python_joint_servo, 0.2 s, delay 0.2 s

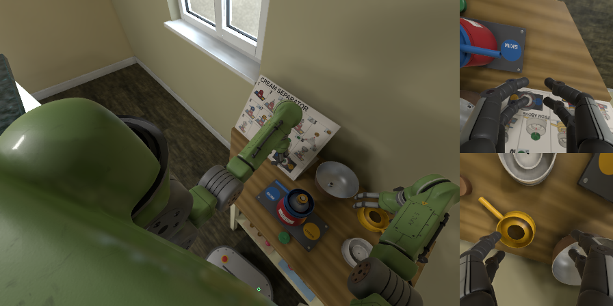R joints 9 11 41 50 144 117 30, 600 -268 882, 12 4 -99, -21 98 1, 113, tips 19 -65 146, 18 64 147, -18 64 146, -18 -65 146. L joints -5 -4 66 46 51 -137 -38, 536 160 932, 0 1 -100, 7 100 1, 24, tips 19 20 146, 18 -20 147, -18 -20 146, -18 20 147. Torso joints 756. Base. Camera 91 43 1591, 44 34 -83, 61 -79 0
right.servo_j([0.161, 0.191, 0.720, 0.875, 2.510, 2.049, 0.522])
right.gripper.move(0.113)
right.move_thumb(0.019, -0.065, 0.146)
right.move_index(0.018, 0.064, 0.147)
right.move_middle(-0.018, 0.064, 0.146)
right.move_ring(-0.018, -0.065, 0.146)
left.servo_j([-0.087, -0.077, 1.156, 0.799, 0.891, -2.387, -0.659])
left.gripper.move(0.024)
left.move_thumb(0.019, 0.020, 0.146)
left.move_index(0.018, -0.020, 0.147)
left.move_middle(-0.018, -0.020, 0.146)
left.move_ring(-0.018, 0.020, 0.147)
torso.move(0.756)
base.move(0.000, 0.000, 0.000)

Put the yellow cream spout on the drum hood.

right.servo_j([0.230, 0.460, 0.436, 0.687, 2.634, 1.762, 0.708])
right.move_thumb(0.019, -0.065, 0.147)
right.move_middle(-0.018, 0.065, 0.147)
left.servo_j([-0.086, -0.080, 1.158, 0.799, 0.893, -2.389, -0.658])
left.move_thumb(0.019, 0.020, 0.147)
left.move_middle(-0.018, -0.020, 0.147)
left.move_ring(-0.018, 0.021, 0.147)
